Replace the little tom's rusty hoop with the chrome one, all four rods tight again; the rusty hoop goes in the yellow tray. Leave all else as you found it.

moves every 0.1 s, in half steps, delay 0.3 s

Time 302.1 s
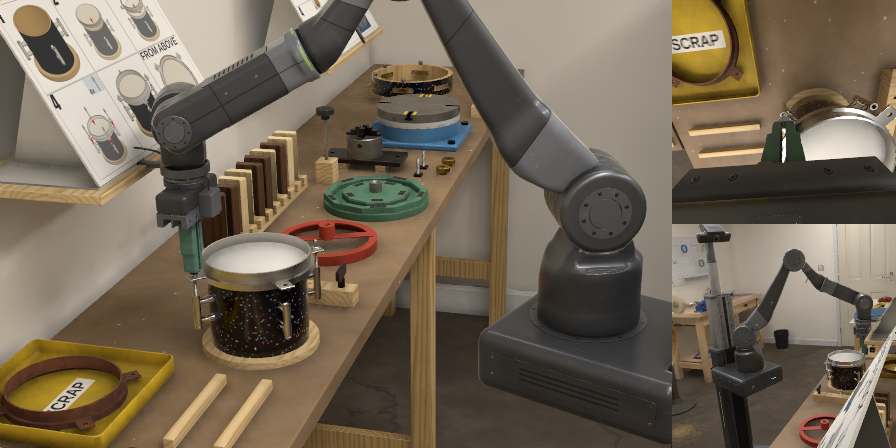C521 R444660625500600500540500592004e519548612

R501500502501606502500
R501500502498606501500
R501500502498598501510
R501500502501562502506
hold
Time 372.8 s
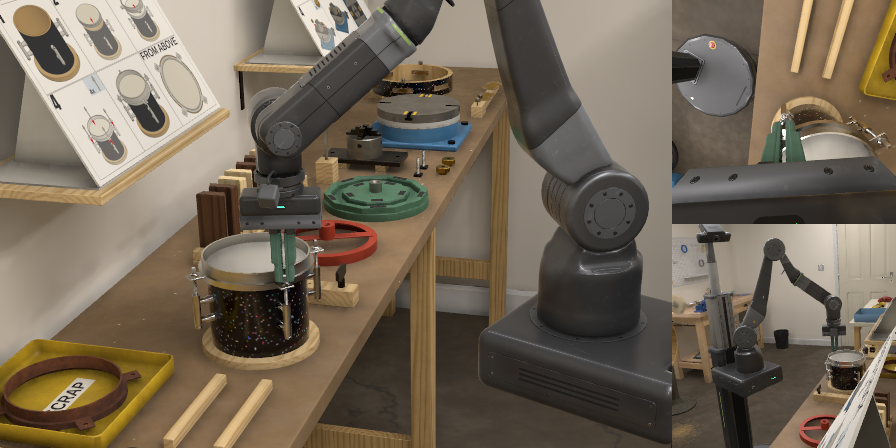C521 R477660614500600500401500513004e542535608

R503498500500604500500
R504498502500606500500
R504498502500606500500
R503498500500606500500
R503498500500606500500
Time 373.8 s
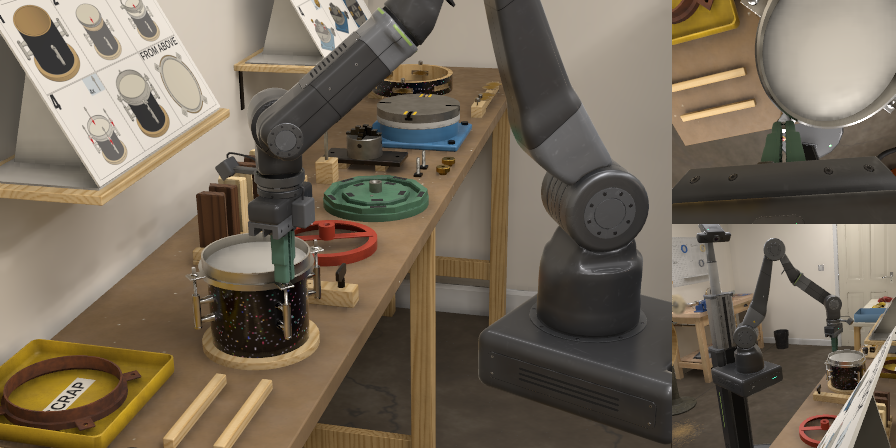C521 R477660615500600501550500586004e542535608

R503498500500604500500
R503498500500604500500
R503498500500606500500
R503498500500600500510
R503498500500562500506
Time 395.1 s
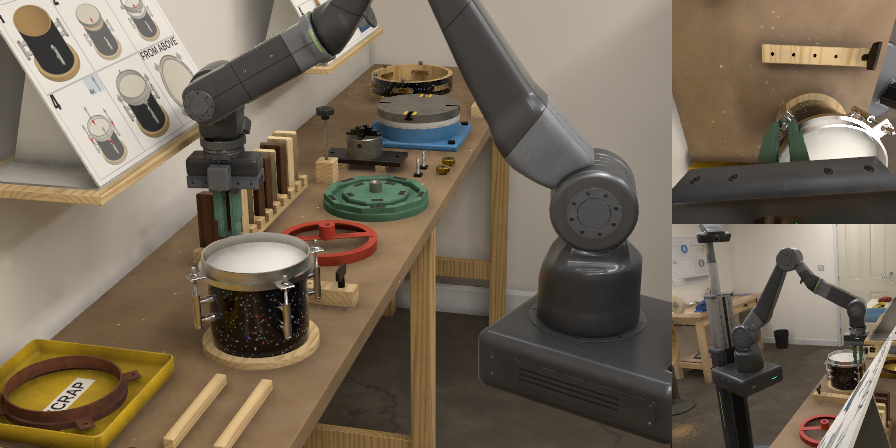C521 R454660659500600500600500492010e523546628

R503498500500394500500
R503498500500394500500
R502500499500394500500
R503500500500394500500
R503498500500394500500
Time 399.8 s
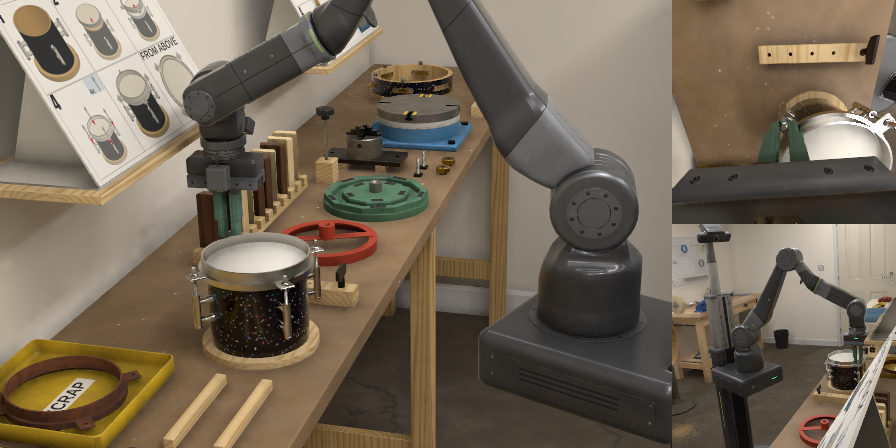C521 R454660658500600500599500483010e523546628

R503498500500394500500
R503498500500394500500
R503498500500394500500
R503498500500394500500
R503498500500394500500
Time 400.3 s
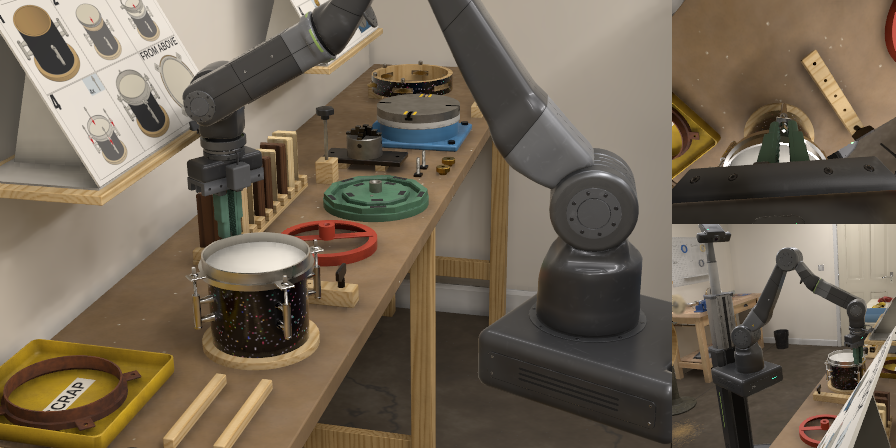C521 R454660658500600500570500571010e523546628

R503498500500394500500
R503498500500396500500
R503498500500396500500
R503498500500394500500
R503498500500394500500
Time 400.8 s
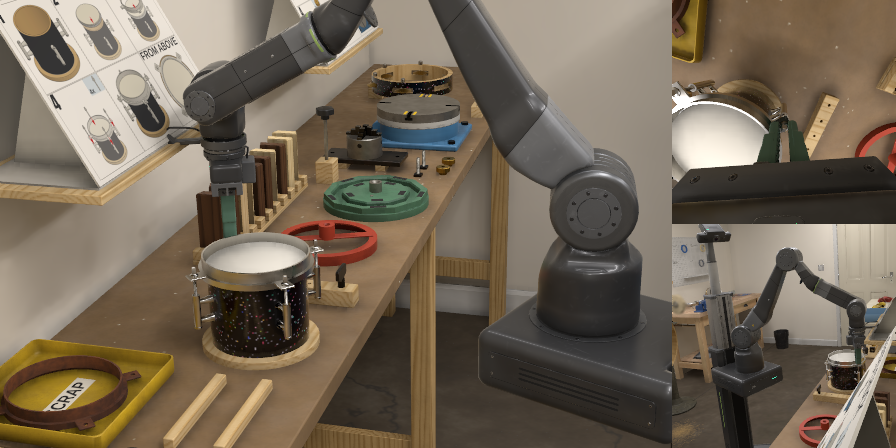C521 R454660658500600500479500598010e523546628

R503500500500394500500
R502500499500418500500
R500498500500460500500
hold
R503498500
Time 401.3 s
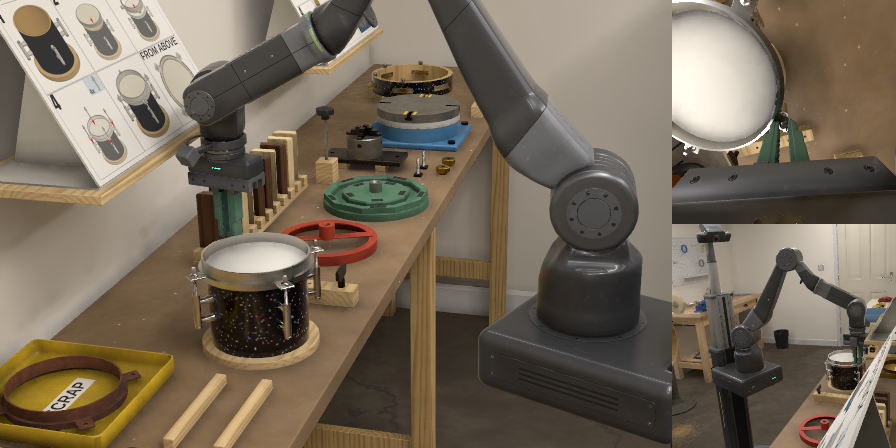C521 R454660659500600500408500539010e523546628

R503498500500500500490
R503498500
hold
hold
hold
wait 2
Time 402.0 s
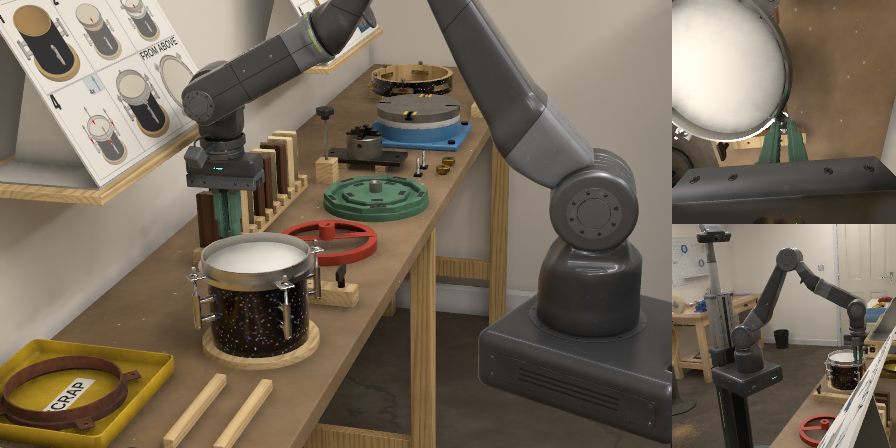C521 R454660658501600500404501530005e523547628

hold
R503498500498544501500
R503498500500588500500
R503498500500604500500
R503498500500604500500
R503498500500606500500
R503498500500606500500
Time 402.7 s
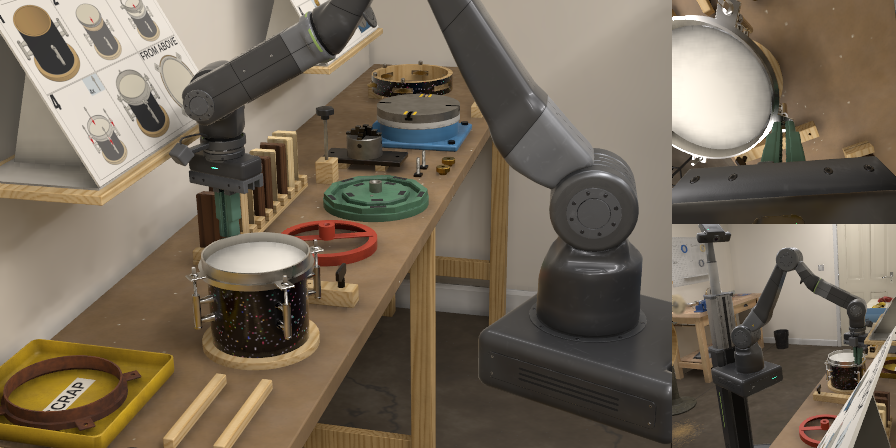C521 R454660658500600500424500566004e523547628

R503498500500606500500
R503498500500606500500
R503498500500606500500
R503498500500606500500
R503498500500604500500
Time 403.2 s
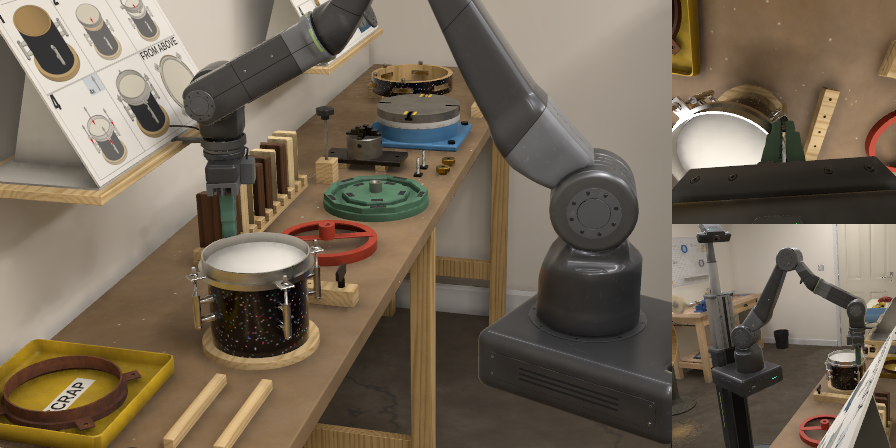C521 R454660658500600500512500599004e523546628

R503498500500604500500
R503498500500606500500
R503498500500606500500
R503498500500606500500
R503498500500598500510
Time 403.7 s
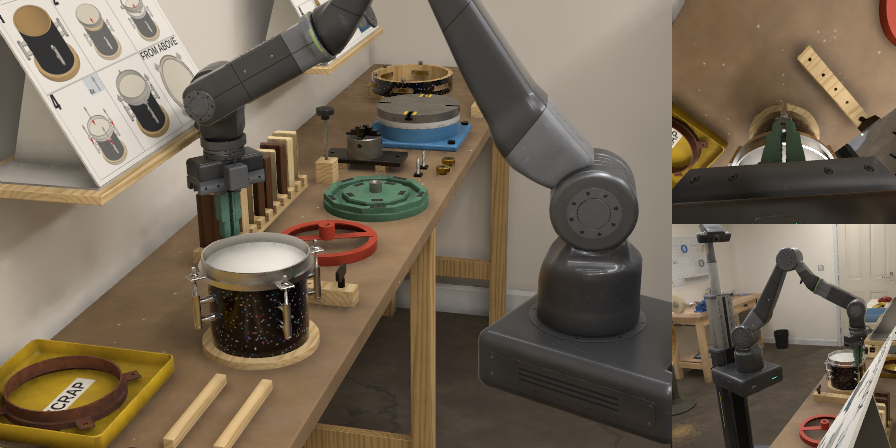C521 R454660658500600500589500545004e523546628

R503498500500562500506
R503498500500524500500
hold
R503498500500492500500
R503498500500456500500
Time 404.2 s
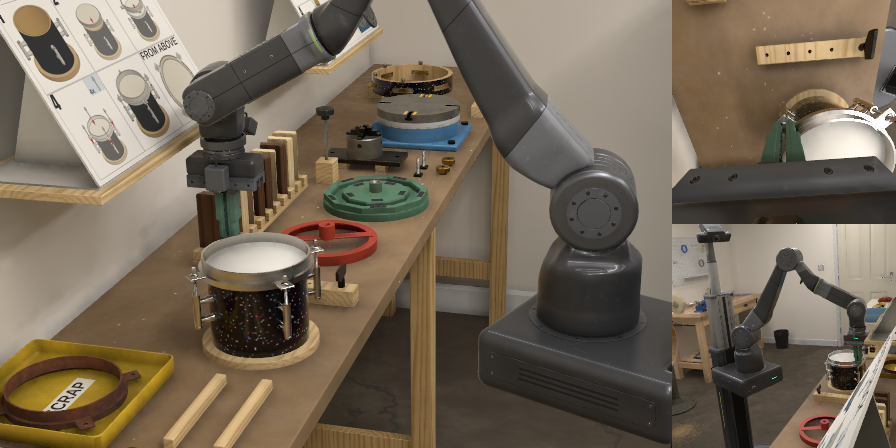C521 R454660658500600500596500470010e523546628

R503500500500416500500
R503500500500398500500
R503498500500394500500
R503498500500394500500
R503498500500394500500
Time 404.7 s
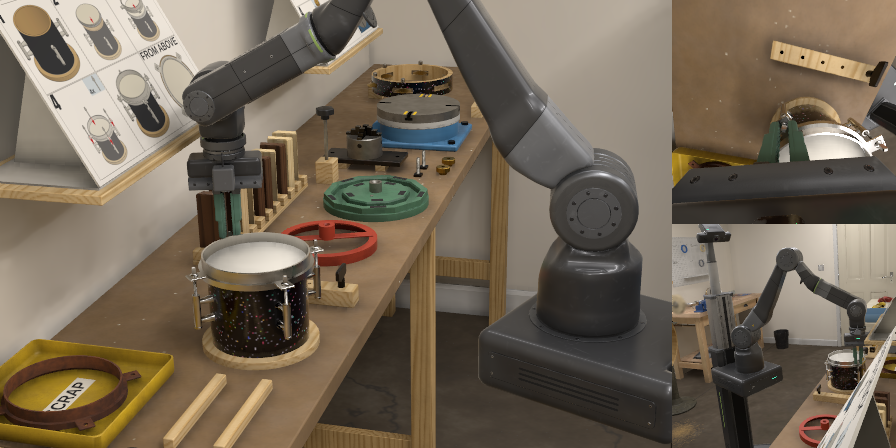C521 R454660658500600500599500511010e523547628

R503498500500394500500
R503498500498394501500
R503498500498394501500
R503498500500396500500
R503498500500396500500
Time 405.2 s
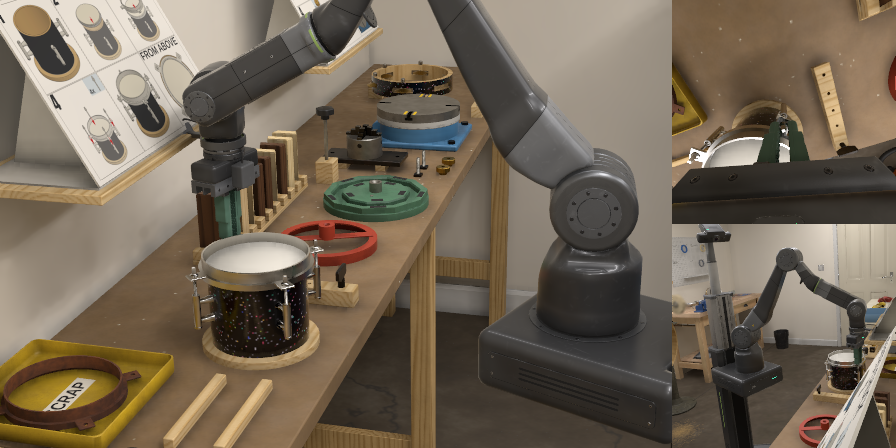C521 R454660658500600500546500589010e523546628

R502498499500394500500
R501498502501394502500
R503498500501394502500
R503498500500394500500
R503498500500402500500
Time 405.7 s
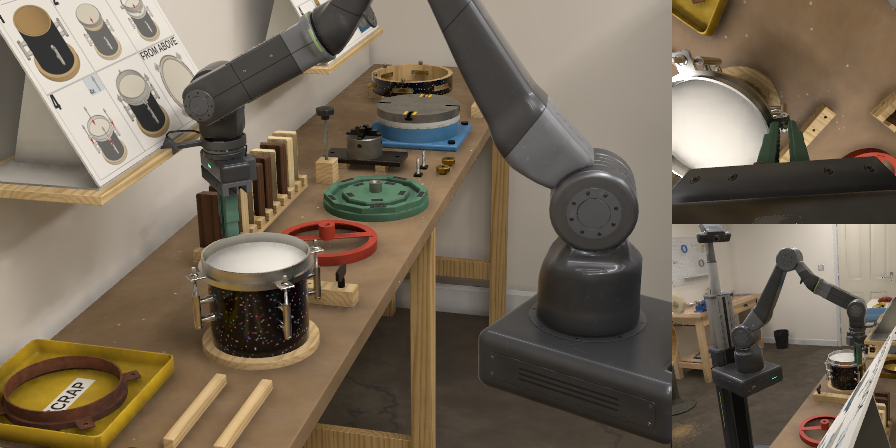C521 R454660658500600500452500588010e523546628

R503500500500438500500
hold
hold
R503498500500500500490
hold
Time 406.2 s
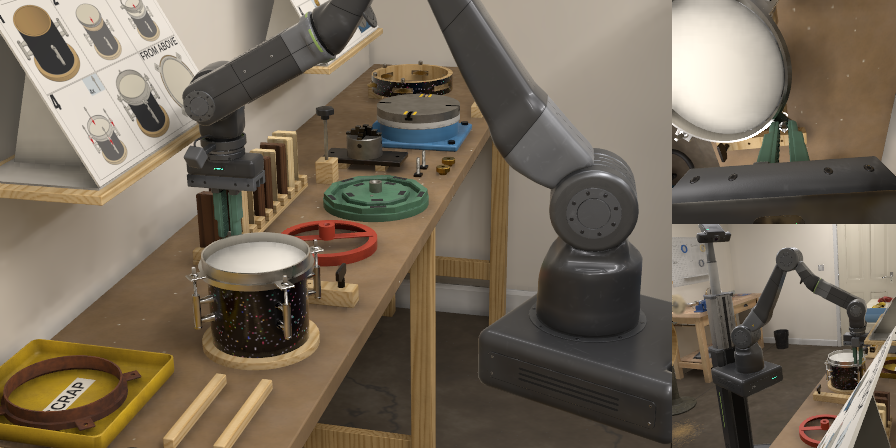C521 R454660659500600500405500530010e523546628

hold
hold
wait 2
R503498500500508500500
R503498500500544500500
R503498500500582500500
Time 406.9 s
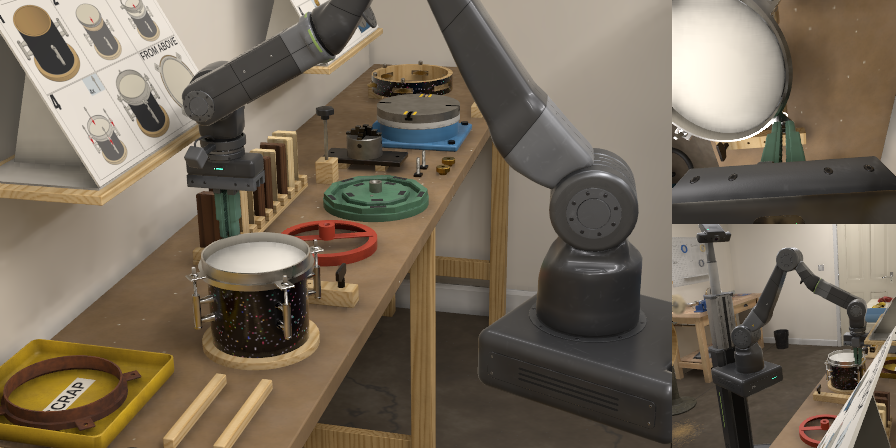C521 R454660659500600500405500530004e523547628

R502498499500602500500
R502498499500606500500
R503498500501606502500
R503498500501604502500
R501498502500604500500
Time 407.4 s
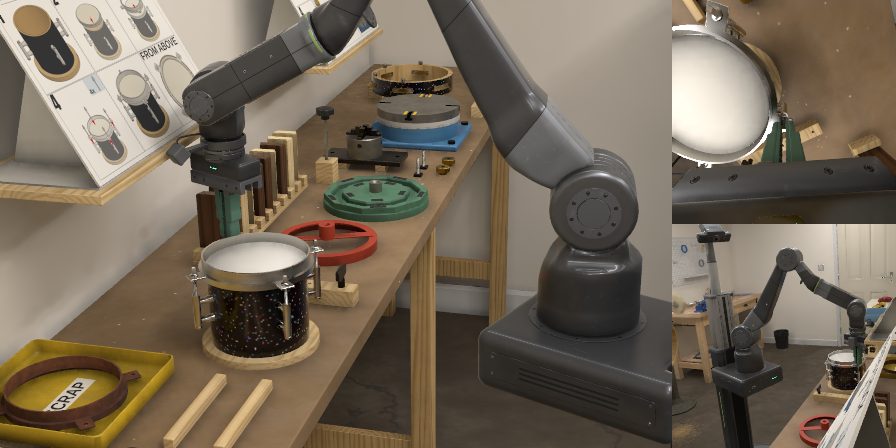C521 R454660659500600500431501573004e523547628

R501498502500606500500
R501498502500606500500
R501498502501606502500
R501498502501606502500
R501498502500606500500
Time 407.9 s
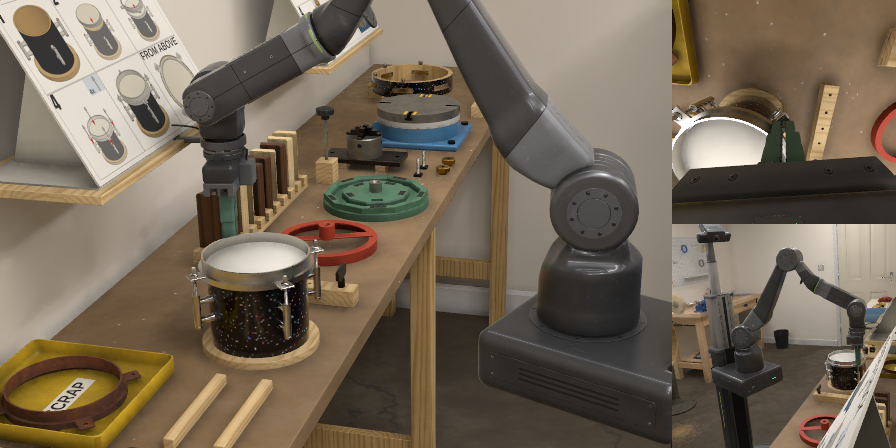C521 R454660658500600500522500598004e523547628

R501498502500606500500
R501498502501606502500
R501498502501606502500
R503498503501598502510
R503498503501562502506
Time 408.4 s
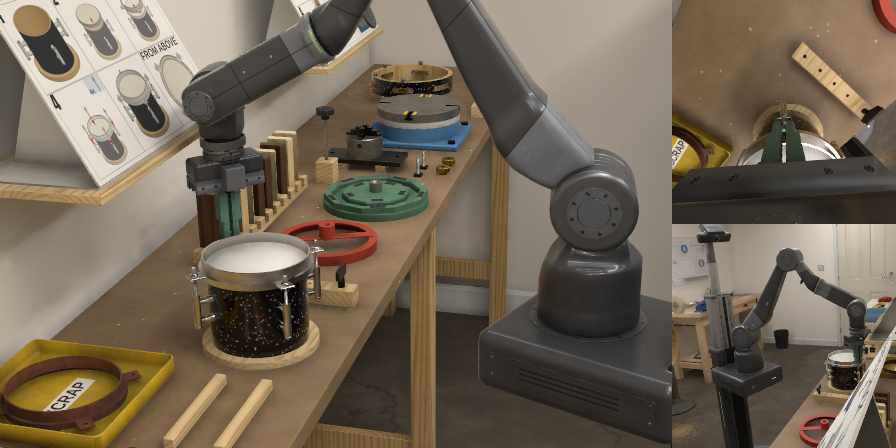C521 R454660658501600500593499536004e522547628

hold
hold
R504498502500500500500
hold
R503498500500492500500
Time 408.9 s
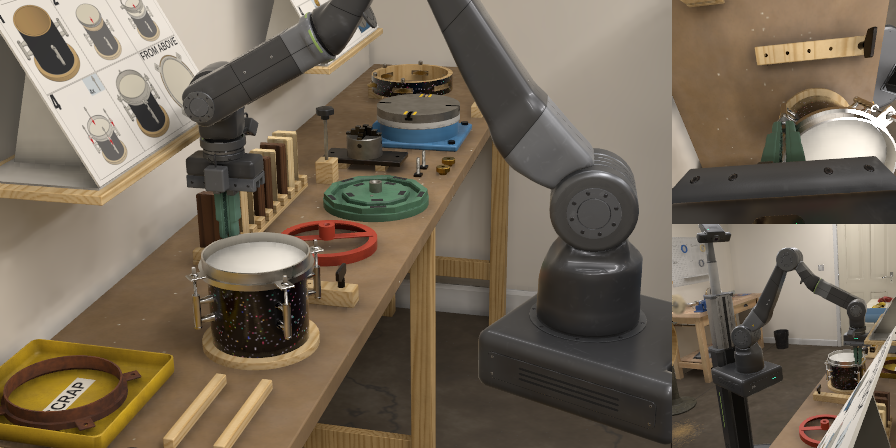C521 R454660658500600500595500470004e522547628

R502498499500456500500
R502498499500416500500
R503498500500398500500
R503498500500394500500
R503498500500394500500
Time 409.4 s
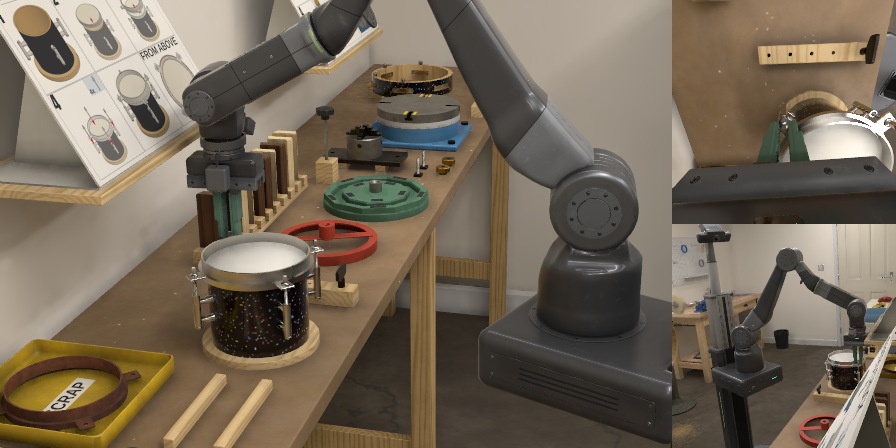C521 R454660659500600500598500483010e522547628

R503498500498394501500
R503498500498394501500
R503500500500396500500
R503500500500396500500
R503498500500394500500
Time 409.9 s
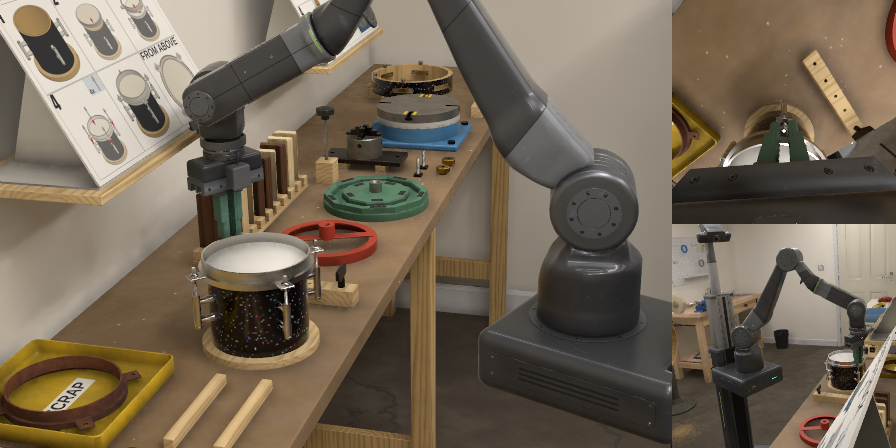C521 R454660658500600500570500572010e523546628

R503498500501394502500
R502498499501394502500
R503498500500394500500
R503498500500394500500
R503498500500394500500
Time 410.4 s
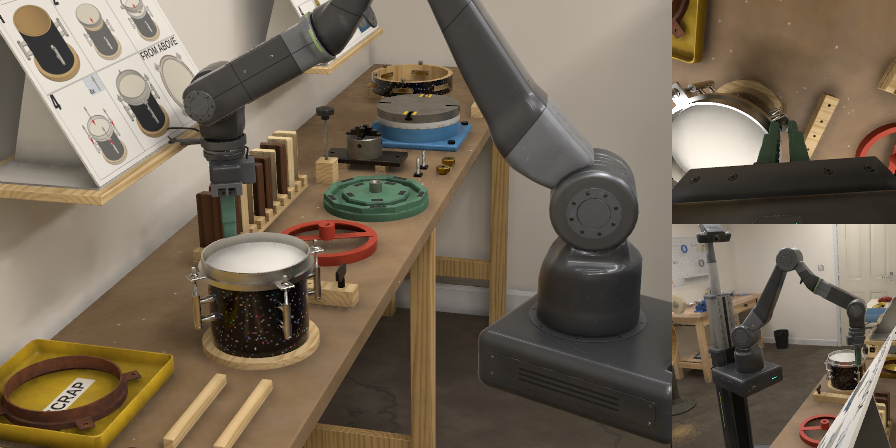C521 R454660659500600500480500598010e523546628

R503498500500402500500
R503498500500438500500
hold
hold
R503498500500500500490
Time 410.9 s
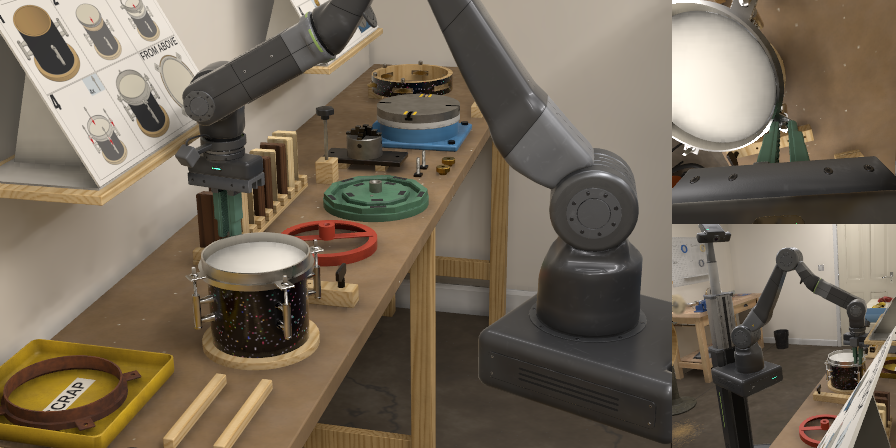C521 R454660659500600500408500539010e523547628

hold
hold
hold
hold
hold
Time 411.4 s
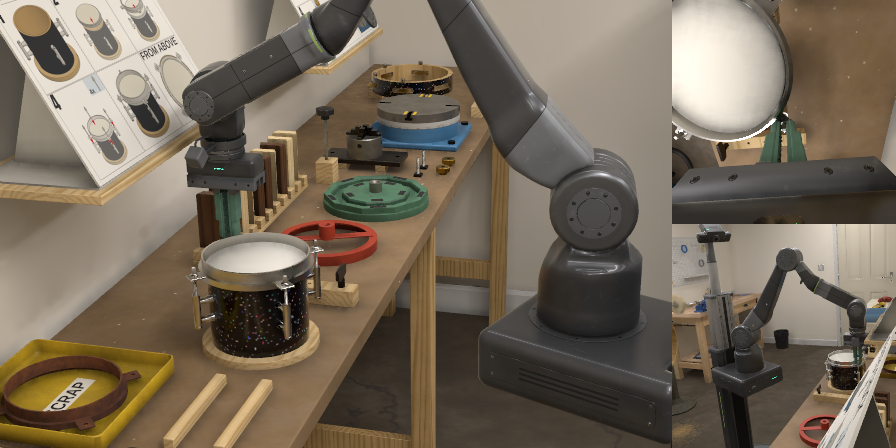C521 R454660659500600500404501529005e523547628

R503500500500544500500
R503500500500588500500
R503500500500604500500
R503500500500604500500
R503500500500606500500
R503500500500606500500
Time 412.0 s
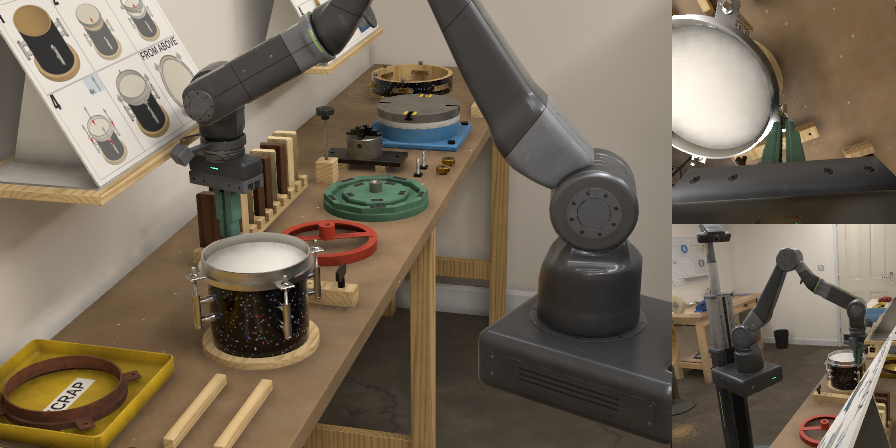C521 R454660659500600500424500565004e523547628

R503500500500606500500
R501500502500606500500
R501500502500606500500
R501500502500606500500
R501500502502606499500
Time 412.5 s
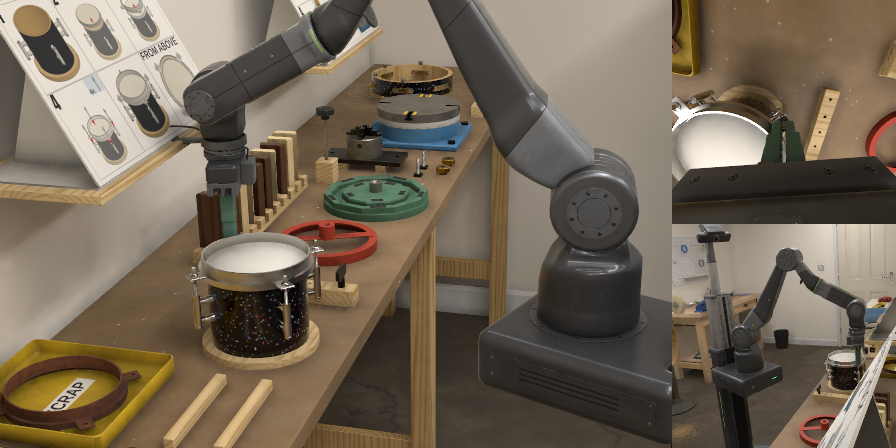C521 R454660658500600499512501599004e523546628

R501500502502604499500
R501500502501604502500
R501500502501606502500
R501500502500606500500
R503500503500598500510
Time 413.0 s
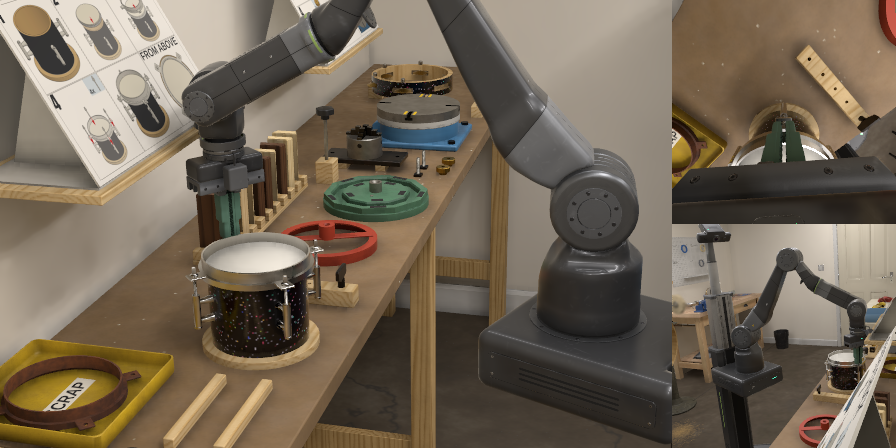C521 R454660658501600500589500545004e522547628

R504500502501562502506
R504500502501524502500
R503498500
hold
hold
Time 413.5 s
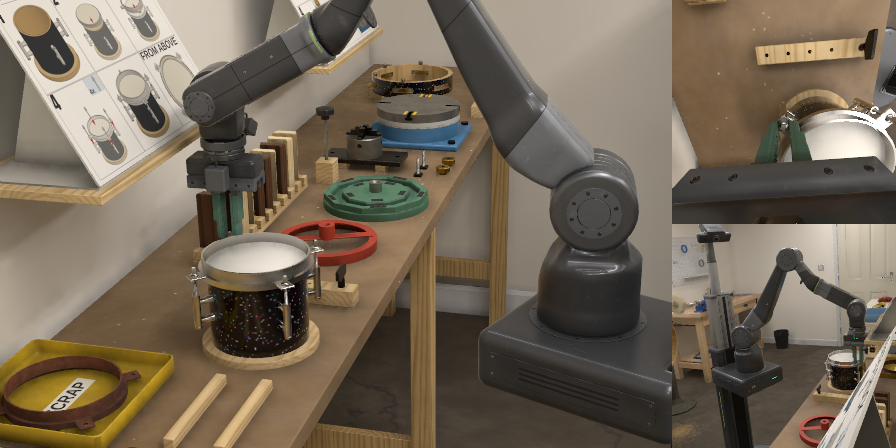C521 R454660659500600500596500470014e522547628

R503498500500492500500
R503498500500456500500
R503498500500418500500
R503498500500398500500
R503498500500394500500
R503498500500394500500
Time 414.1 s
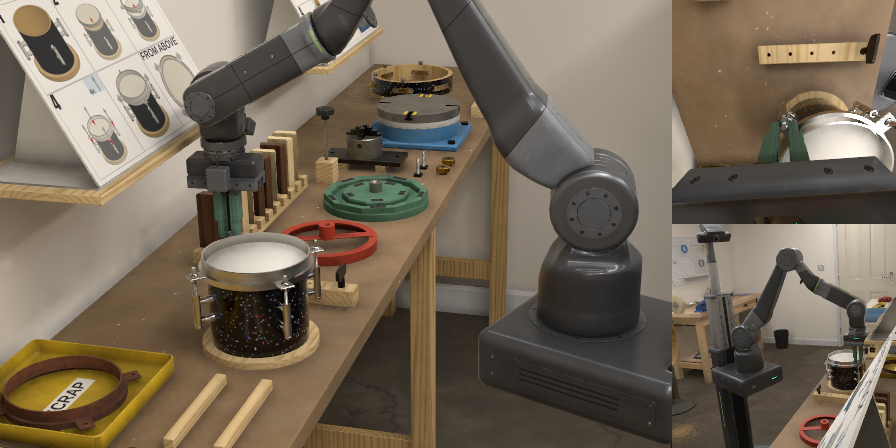C521 R454660659500600500599500483010e523546628

R503498500500394500500
R503500500500394500500
R503500500500394500500
R503498500500394500500
R502498499500396500500
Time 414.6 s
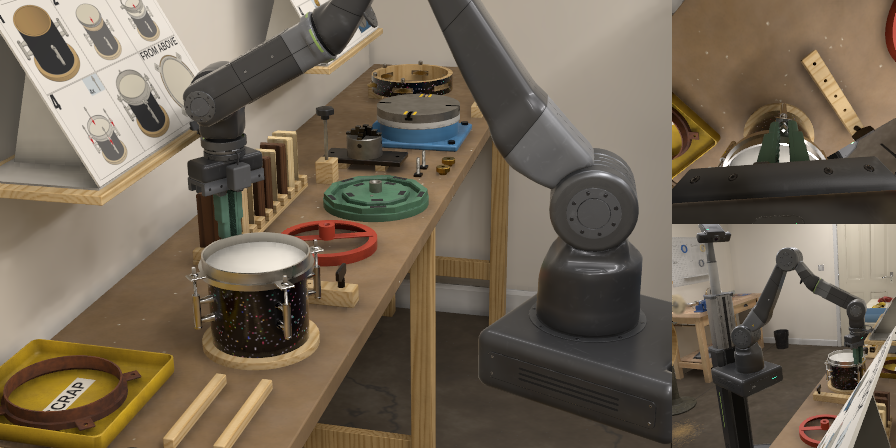C521 R454660659500600500570500571010e523546628

R502498499500396500500
R503498500500394500500
R503498500500394500500
R503498500500394500500
R503498500500394500500
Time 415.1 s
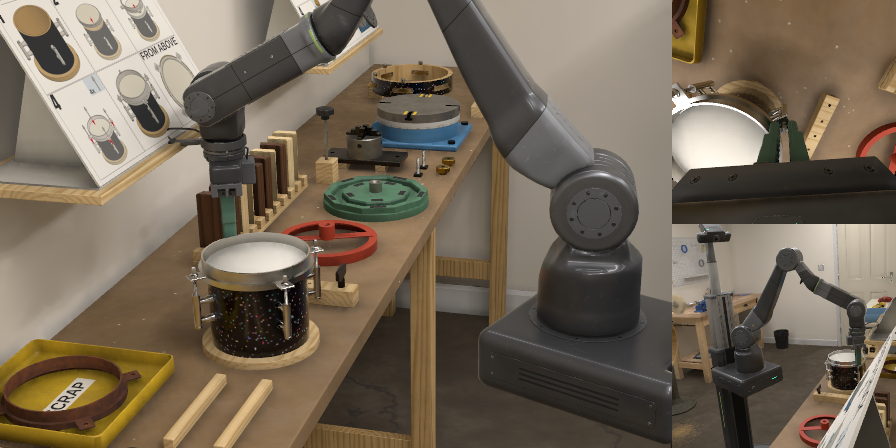C521 R454660658500600500480500598010e523547628

R501498502500402500500
R503498500500438500500
hold
hold
R501498502498500501490
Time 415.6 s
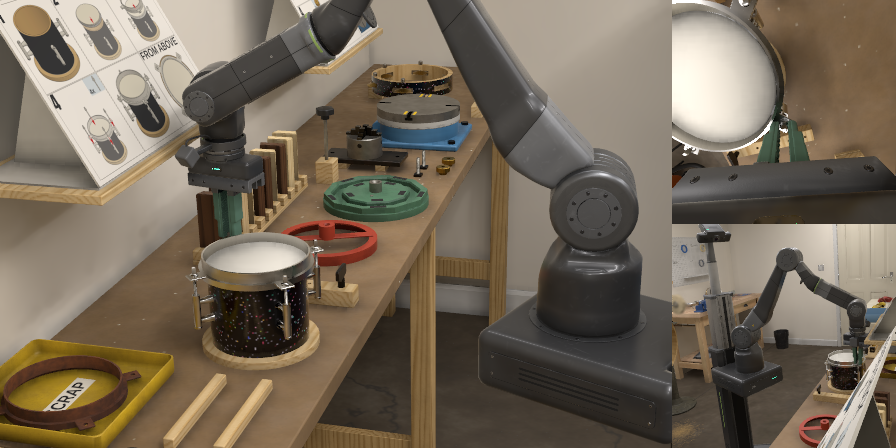C521 R454660659500600500408500539010e522547628

hold
R503500500
hold
hold
hold
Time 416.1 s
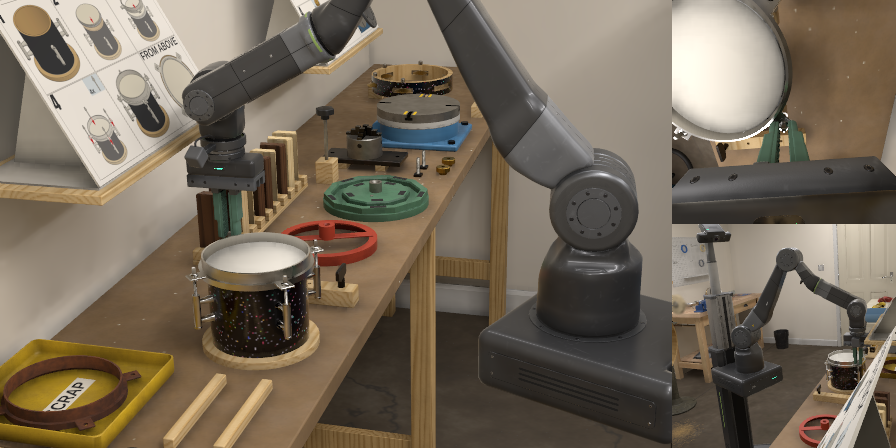C521 R454660659500600499404500530010e523547628

R503498500500508500500
R503498500500544500500
R503498500500582500500
R503498500500600500500
R503498500500604500500
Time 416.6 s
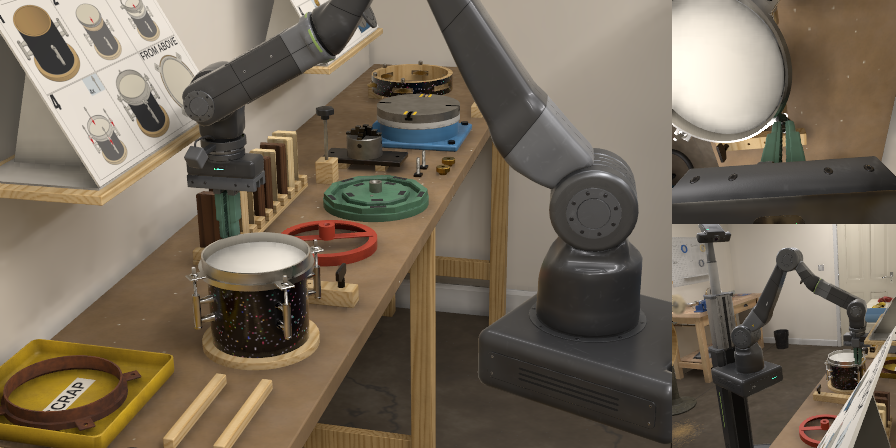C521 R454660659500600499405500532004e523547628

R503498500502606499500
R503498500502606499500
R503498500500606500500
R501498502500606500500
R501498502500606500500
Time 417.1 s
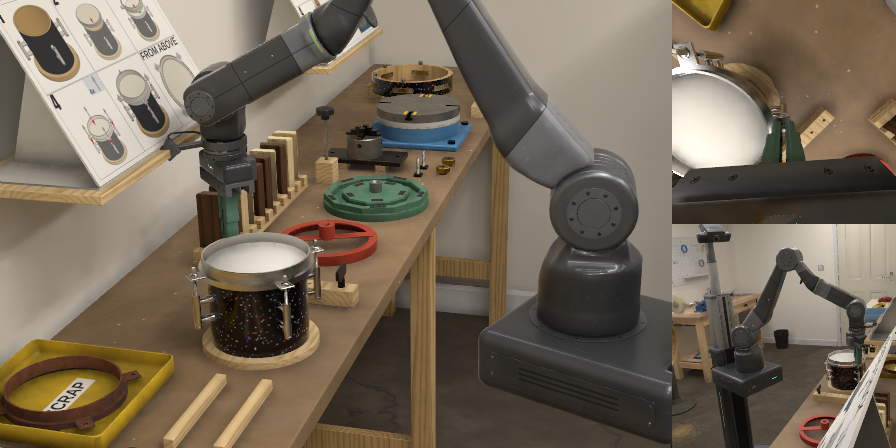C521 R454660658500600500464500593004e523547628

R501498502501606502500
R501498502501606502500
R501498502500606500500
R501498502500606500500
R501498502501606502500
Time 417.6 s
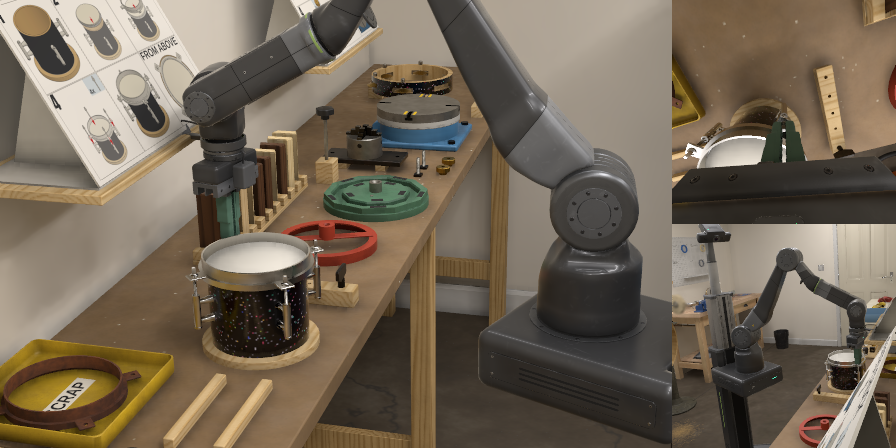C521 R454660658500600500558500582004e522547628

R501498502501606502500
R503498503500598500510
R503498503500562500506
hold
hold
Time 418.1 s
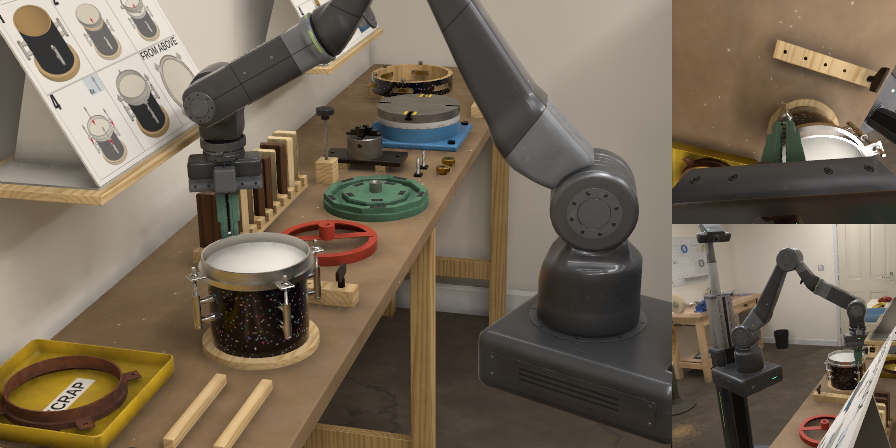C521 R454660658500600500600500497004e522547628

R503498500
hold
R504498499501492502500
R503498500501456502500
R503498500500418500500
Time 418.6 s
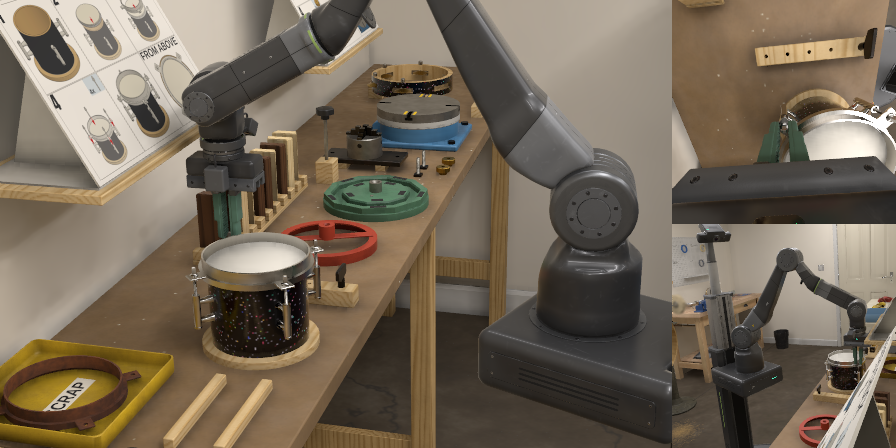C521 R454660659500600500595500470010e522547628

R503498500500398500500
R503498500500396500500
R503498500500394500500
R503498500500394500500
R503500500500394500500
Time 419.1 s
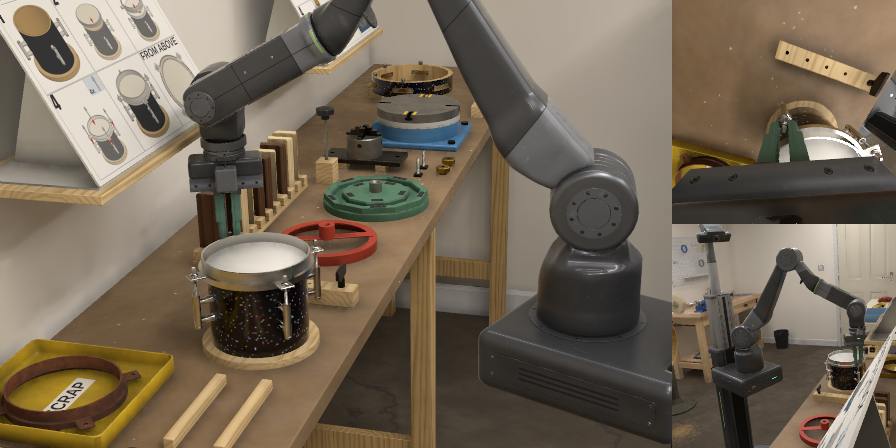C521 R454660659500600500598500521010e523546628

R503498500500394500500
R503498500500394500500
R502498499500396500500
R502498499500396500500
R503498500500394500500
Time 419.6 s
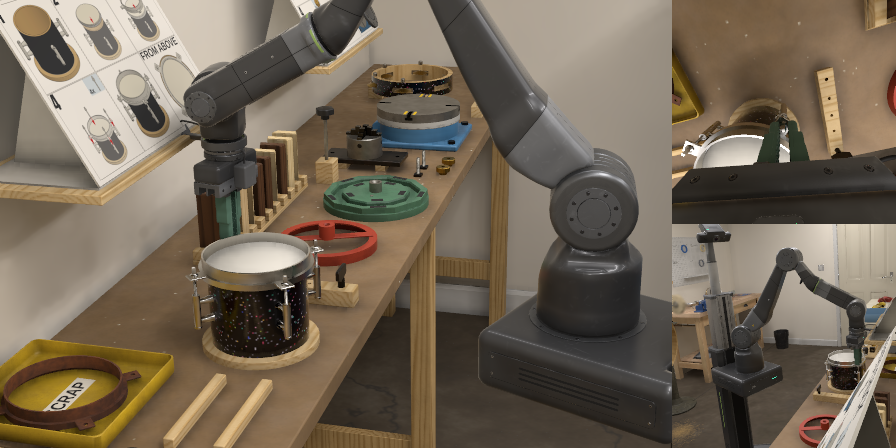C521 R454660659500600500537500593010e523546628

R503498500500394500500
R503498500500394500500
R503500500500394500500
R503500500500402500500
R503498500500438500500
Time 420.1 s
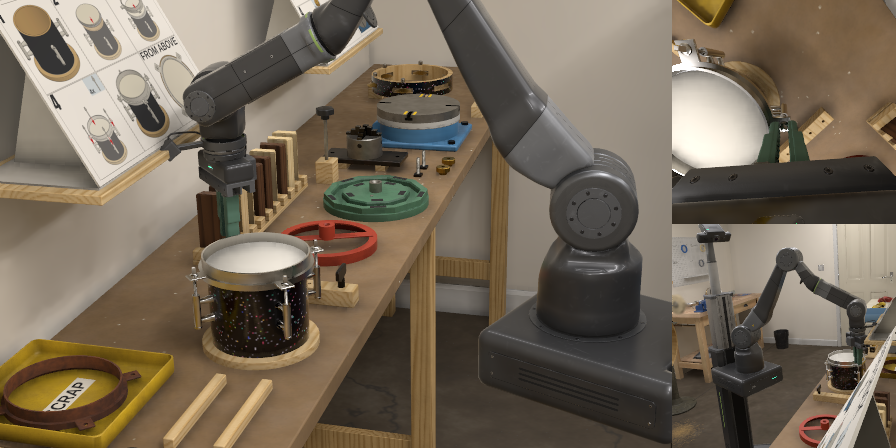C521 R454660659500600500444500583010e523547628

hold
hold
R503498500501500502490
hold
hold
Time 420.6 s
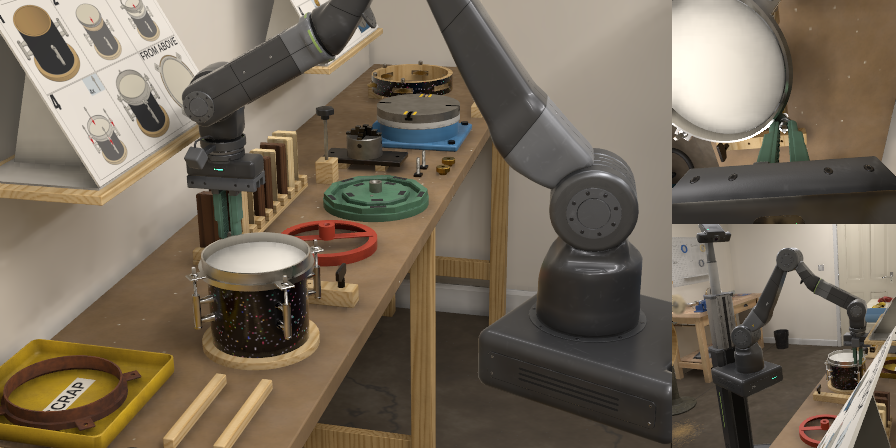C521 R454660658501600500405501530010e522547628

hold
hold
hold
hold
hold
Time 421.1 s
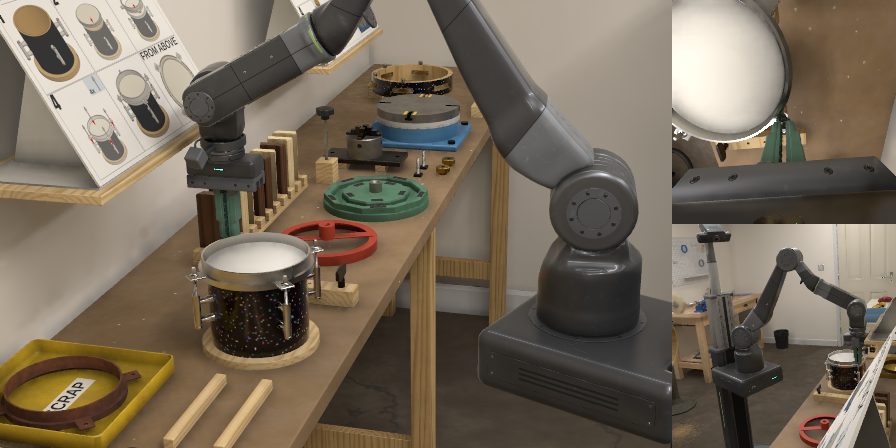C521 R454660659500600500405500530005e523547628

R503498500500544500500
R503500500500588500500
R503500500500604500500
R503498500498604501500
R503500500498606501500
R503500500500606500500
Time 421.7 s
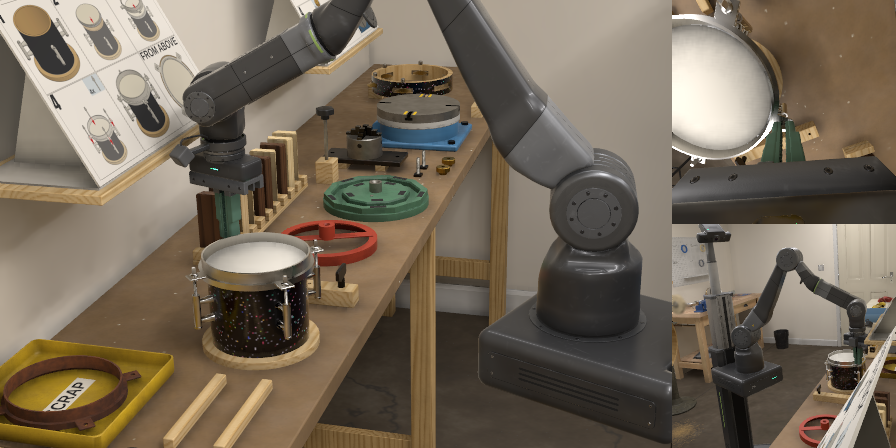C521 R454660659500600500425500566004e523547628

R503500500500606500500
R503498500500606500500
R503500500500606500500
R501500502500604500500
R501500502500604500500
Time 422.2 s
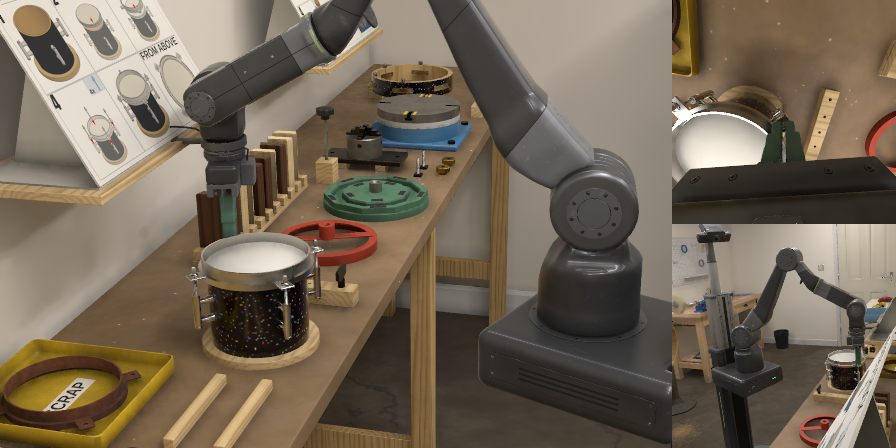C521 R454660658500600500513500599004e523546628

R501498502500606500500
R501500502501606502500
R503500500501606502500
R503500500500606500500
R503498500500598500510
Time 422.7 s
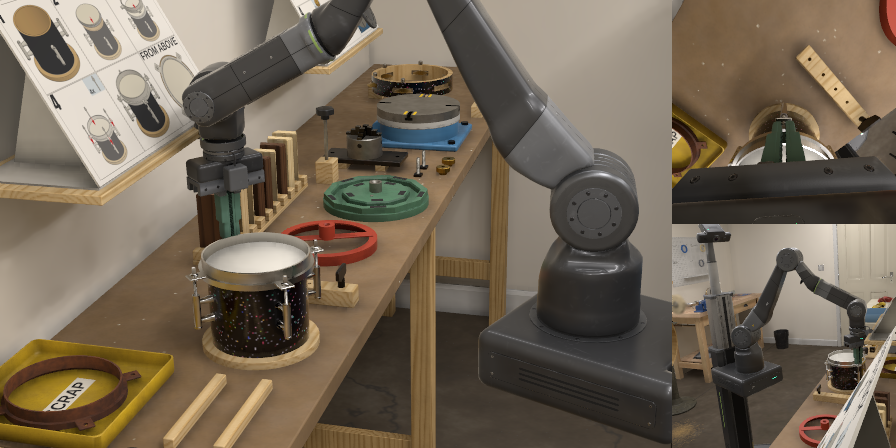C521 R454660658500600500589500545004e522547628

R504498502500562500506
hold
R503498500501504502500
hold
hold
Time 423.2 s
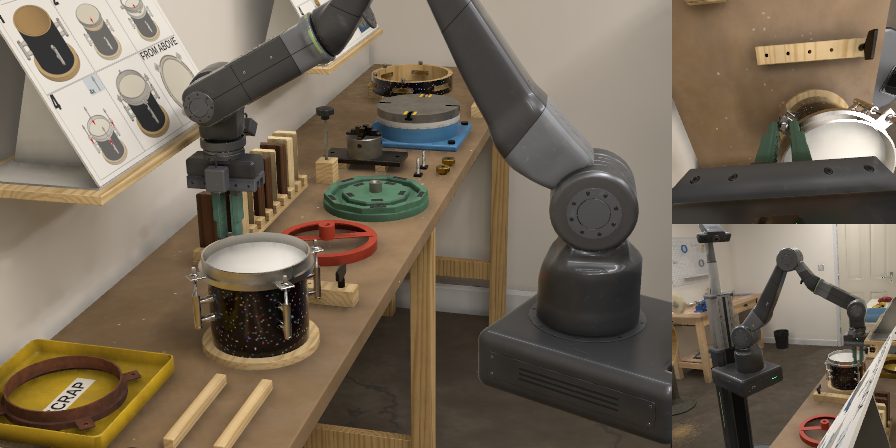C521 R454660659500600500596500471014e522547628

R501498502500492500500
R501500502500456500500
R503500500500418500500
R504498499500398500500
R503498500500394500500
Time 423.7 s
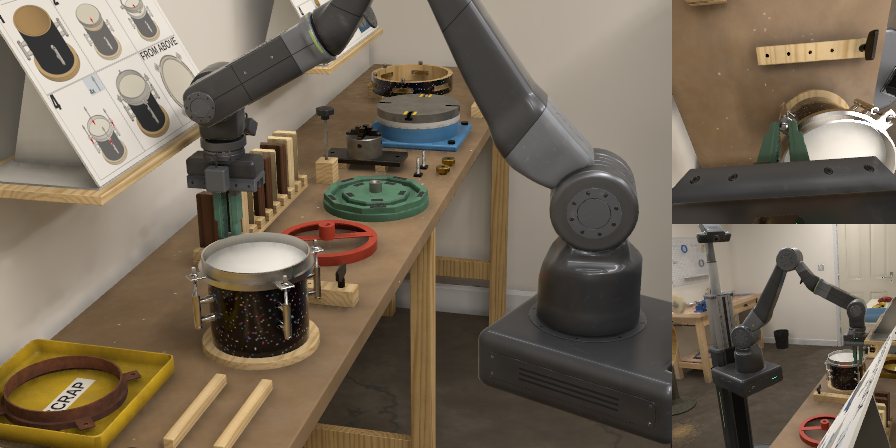C521 R454660659500600501597500476010e523547628

R503498500500394500500
R503498500500394500500
R503498500500394500500
R503498500500394500500
R502498499500396500500
